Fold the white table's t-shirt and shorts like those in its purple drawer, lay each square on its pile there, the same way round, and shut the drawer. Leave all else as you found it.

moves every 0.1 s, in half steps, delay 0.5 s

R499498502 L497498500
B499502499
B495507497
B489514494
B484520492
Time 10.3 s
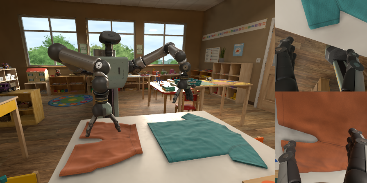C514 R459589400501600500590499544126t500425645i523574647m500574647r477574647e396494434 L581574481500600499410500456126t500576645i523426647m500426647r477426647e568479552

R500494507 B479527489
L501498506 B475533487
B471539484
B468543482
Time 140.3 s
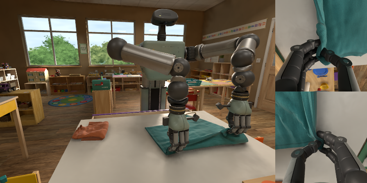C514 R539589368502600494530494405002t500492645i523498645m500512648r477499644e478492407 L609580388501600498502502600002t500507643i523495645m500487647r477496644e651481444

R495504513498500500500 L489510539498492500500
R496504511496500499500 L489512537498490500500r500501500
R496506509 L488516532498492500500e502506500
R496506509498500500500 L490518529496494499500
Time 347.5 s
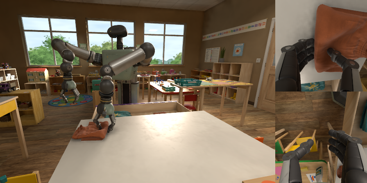C514 R382574476500600500598500519038t500472645i523527647m500527647r477527647e342474532 L454595418489599499401489493028t500523644i523477646m500477646r477477646e515490462

L496502501t500487495i500507498m500508498r500507498
L496502501t500482493i500510497m500511497r500509497
L496502501t500485494
L495502504t500487495m500509497r500507498
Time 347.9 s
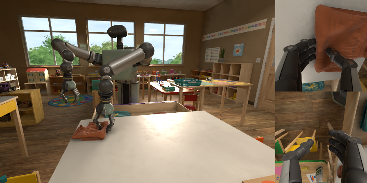C514 R382574476500600500598500519038t500472645i523527647m500527647r477527647e342474532 L453594418489599499401489493021t500521645i523481647m500481647r477481646e514490462

L493502505i500506498m500510496
L492502503m500511497
Lr500505499
hold
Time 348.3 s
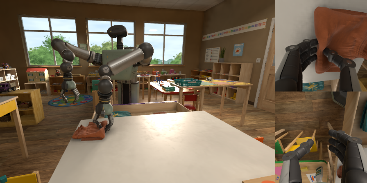C514 R382575476500600500598500519038t500472645i523527647m500527647r477527647e342474532 L453595418490599499401490492012t500513642i523487645m500483646r477486645e513490462

Lt500489496r500505499
Lm500512496
hold
Lt500489495i500505499r500506498
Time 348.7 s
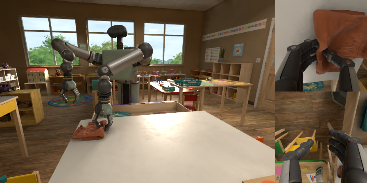C514 R382574476500600500598500519038t500472645i523527647m500527647r477527647e342474532 L452595418490599499401490492011t500511642i523489645m500482647r477488645e512490462

Lt500488495m500513496
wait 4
L497496503501502502500
L496490501501502504500
L496486499499500504500t500489495i500505498r500506498
L496482501499500504500m500511497
L499478503
L498476501499500503500
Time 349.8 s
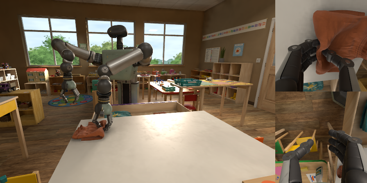C514 R382575476500600500598500519038t500472645i523527647m500527647r477527647e342474532 L451594418489599499401489493006t500509642i523491645m500486646r477490645e512490462

L496474501499500504500
L497472503499502504500t500489495
L497468503499502504500
L497464503500502506500i500504499
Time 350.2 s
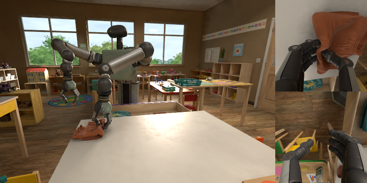C514 R382575476500600500598500519038t500472645i523527647m500527647r477527647e342474532 L451591418487599499401487493005t500509642i523492644m500486647r477491644e514489462

L497460503499504509500m500511496
L499460504498504507500r500504499
L501458504498504507500
L501456502498504507500t500488495i500504498
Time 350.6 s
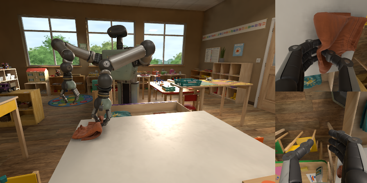C514 R382574476500600500598500519038t500472645i523527647m500527647r477527647e342474532 L450584418483599499402483494005t500509642i523492644m500486647r477492644e517486463

L502456499500504506500
L504456499500504506500m500512496r500504498
L507456495501506508500r500505498
L511460494501510508500i500504498
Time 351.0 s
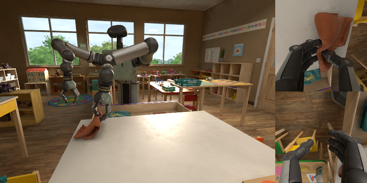C514 R382574476500600500598500519038t500472645i523527647m500527647r477527647e342474532 L449577418478598498402478497005t500509642i523493645m500486647r477492645e522482464

L512460492501514508500
L513460489501514508500
L517462488503514508500i500504499
L519464487503514508500
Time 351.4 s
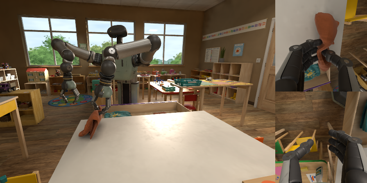C514 R382575476500600500598500519038t500472645i523527647m500527647r477527647e342474532 L450567417473596499404473500005t500509643i523493644m500486647r477492645e526478466

L518464485501514510500
L516464486501512508500t500487494
L511476494501508504500
Li500504498
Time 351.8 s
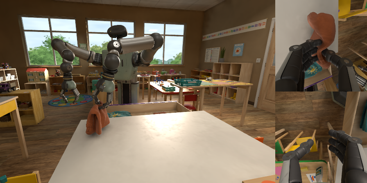C514 R382575476500600500598500519038t500472645i523527647m500527647r477527647e342474532 L453559415468595503406467510005t500509643i523493644m500486647r477493644e528475467

L501498502i500505498m500513496
hold
hold
hold
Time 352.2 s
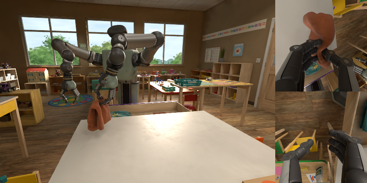C514 R382574476500600500598500519038t500472645i523527647m500527647r477527647e342474532 L456553412463593508409462518005t500509643i523493645m500486647r477493644e529473468

Lr500505498
hold
hold
hold
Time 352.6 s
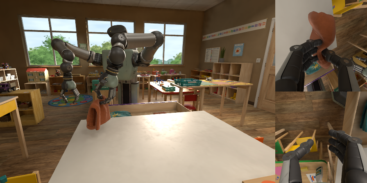C514 R382575476500600500598500519038t500472645i523527647m500527647r477527647e342474532 L456553412463593508409463518005t500509643i523494645m500486647r477493644e529473468

hold
hold
hold
hold
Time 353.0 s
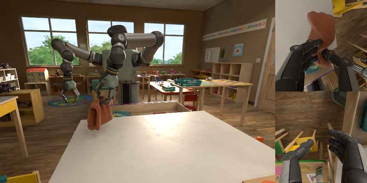C514 R382575476500600500598500519038t500472645i523527647m500527647r477527647e342474532 L456553412463593508409463518005t500509643i523494645m500486647r477493644e529473468

hold
hold
hold
hold
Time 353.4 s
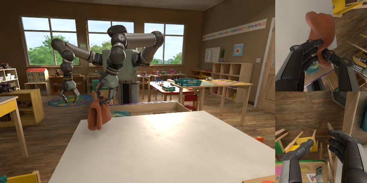C514 R382575476500600500598500519038t500472645i523527647m500527647r477527647e342474532 L456553412463593508409463518005t500509643i523494645m500486647r477493644e529473468

hold
hold
hold
hold
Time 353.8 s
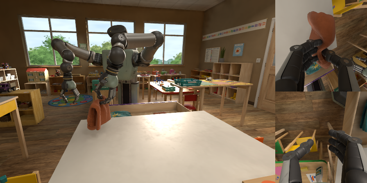C514 R382575476500600500598500519038t500472645i523527647m500527647r477527647e342474532 L456553412463593508409463518005t500509643i523494645m500486647r477493644e529473468

hold
hold
hold
hold
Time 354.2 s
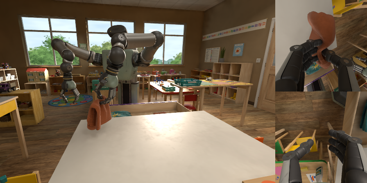C514 R382575476500600500598500519038t500472645i523527647m500527647r477527647e342474532 L456553412463593508409463518005t500509643i523494645m500486647r477493644e529473468

hold
hold
hold
hold
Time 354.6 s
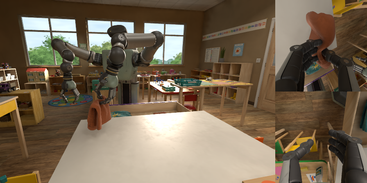C514 R382575476500600500598500519038t500472645i523527647m500527647r477527647e342474532 L456553412463593508409463518005t500509643i523494645m500486647r477493644e529473468

hold
hold
hold
hold
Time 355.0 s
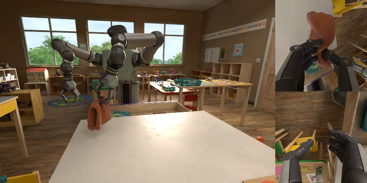C514 R382575476500600500598500519038t500472645i523527647m500527647r477527647e342474532 L456553412463593508409463518005t500509643i523494645m500486647r477493644e529473468

hold
hold
B496499503
B487497511
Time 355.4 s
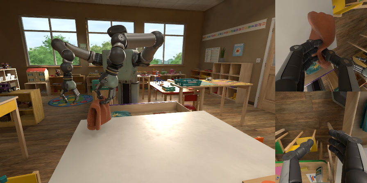C514 R382575476500600500598500519038t500472645i523527647m500527647r477527647e342474532 L456553412463593508409463518005t500509643i523494645m500486647r477493644e529473468

B476494521
L503492509 B466492529
B458489537
B451487543
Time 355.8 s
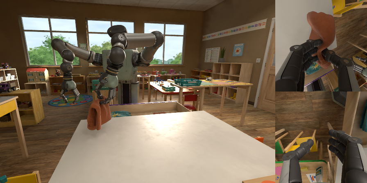C514 R382575476500600501598500519038t500472645i523527647m500527647r477527647e342474532 L456553412463593508409463517005t500509643i523494645m500486647r477493644e529473469

B444484549
B440483553
B437482557
B436482557
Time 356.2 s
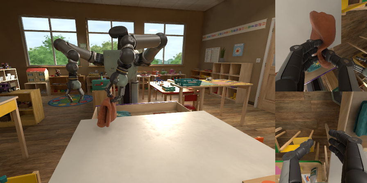C514 R395574486500600500596500529038t500472645i523527647m500527647r477527647e348474537 L475552429463593504408462508005t500509643i523494645m500486647r477493644e540473489

B436482557
B439482554
B442483551
B449486546
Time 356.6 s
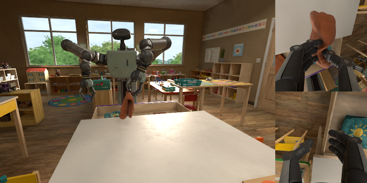C514 R410574500499600500591500542038t500472645i523527647m500527647r477527647e358474545 L498553456463593499407462495005t500509643i523494645m500486647r477493644e555473528

B456488540
B463490533
B473493524
B484496515
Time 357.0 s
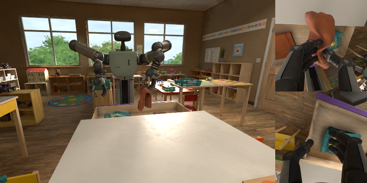C514 R427574523499600500581500558038t500472645i523527647m500527647r477527647e367474556 L521552496463593491410462478005t500509643i523494645m500486647r477493644e563473572

B493499506
hold
hold
hold
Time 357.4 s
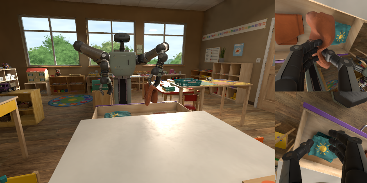C514 R433574535499600500576500565038t500472645i523527647m500527647r477527647e371474563 L530552516464593488412462470005t500509643i523494645m500486647r477493644e565473599

hold
hold
hold
hold
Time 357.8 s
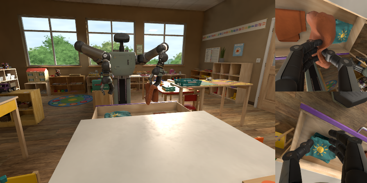C514 R434575535499600500575500566038t500472645i523527647m500527647r477527647e372474564 L530553516464593488412463470005t500509643i523494645m500486647r477493644e565473602

hold
hold
hold
hold
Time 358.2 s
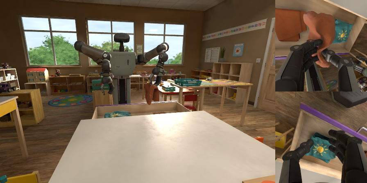C514 R434574536500600500575500566038t500472645i523527647m500527647r477527647e372474564 L530552517464593488412462470005t500509643i523494645m500486647r477493644e565473602

hold
hold
hold
hold
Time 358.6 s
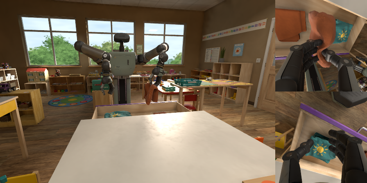C514 R434575536499600500575500566038t500472645i523527647m500527647r477527647e372474564 L530553517464593488412463470005t500509643i523494645m500486647r477493644e565473602

hold
hold
hold
hold
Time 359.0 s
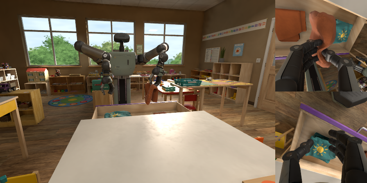C514 R434575536499600500575500566038t500472645i523527647m500527647r477527647e372474564 L530553517464593488412463470005t500509643i523494645m500486647r477493644e565473602

hold
hold
hold
hold
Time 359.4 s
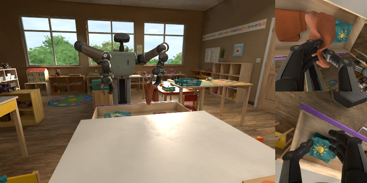C514 R434575536499600500575500566038t500472645i523527647m500527647r477527647e372474564 L530553517464593488412463470005t500509643i523494645m500486647r477493644e565473602

hold
hold
hold
hold
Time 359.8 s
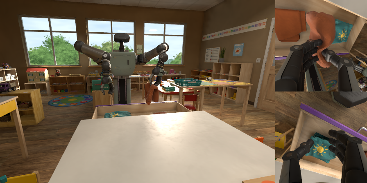C514 R434575536499600500575500566038t500472645i523527647m500527647r477527647e372474564 L530553517464593488412463470005t500509643i523494645m500486647r477493644e565473602

hold
hold
hold
hold
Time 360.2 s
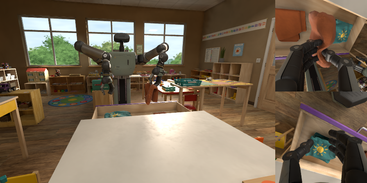C514 R434575536499600500575500566038t500472645i523527647m500527647r477527647e372474564 L530553517464593488412463470005t500509643i523494645m500486647r477493644e565473602

hold
hold
hold
hold
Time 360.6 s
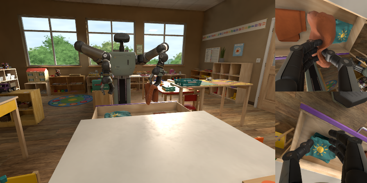C514 R434575536499600500575500566038t500472645i523527647m500527647r477527647e372474564 L530553517464593488412463470005t500509643i523494645m500486647r477493644e565473602

hold
hold
hold
hold
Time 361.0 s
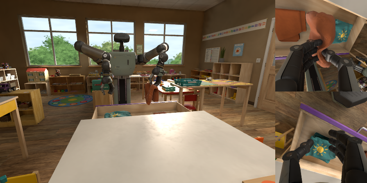C514 R434575536499600500575500566038t500472645i523527647m500527647r477527647e372474564 L530553517464593488412463470005t500509643i523494645m500486647r477493644e565473602

hold
hold
hold
hold
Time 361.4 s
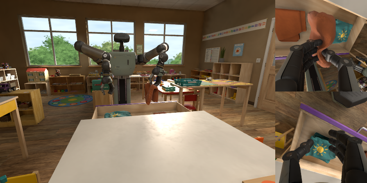C514 R434575536499600500575500566038t500472645i523527647m500527647r477527647e372474564 L530553517464593488412463470005t500509643i523494645m500486647r477493644e565473602

hold
hold
hold
L500512502500500502500
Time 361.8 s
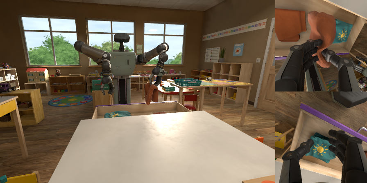C514 R434575536499600500575500566038t500472645i523527647m500527647r477527647e372474564 L530553517464593488412463470005t500509643i523494645m500486647r477493644e565473602

L502530500499500504500
L504548499497500504500
L505556497497500506500
L504564499497498507500
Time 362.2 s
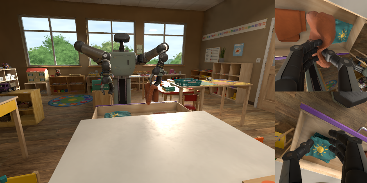C514 R434575536499600500575500566038t500472645i523527647m500527647r477527647e372474564 L530553517464593488412462470005t500509643i523494645m500486647r477493644e565473602

L507566497497498507500
L507564497497500506500
L505560497497500506500
L502548498497498506500
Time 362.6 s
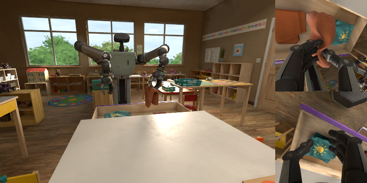C514 R434575536499600500575500566038t500472645i523527647m500527647r477527647e372474564 L531562516461591487414459470005t500509643i523494645m500486647r477493644e567479601

L502536500
L502518500
hold
hold
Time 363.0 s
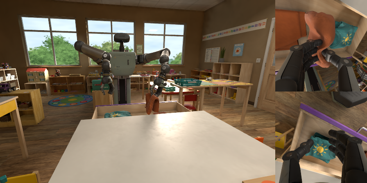C514 R434575536499600500575500566038t500472645i523527647m500527647r477527647e372474564 L532577515457589485416455471005t500509643i523494645m500486647r477493644e570489600

hold
hold
hold
L498496502
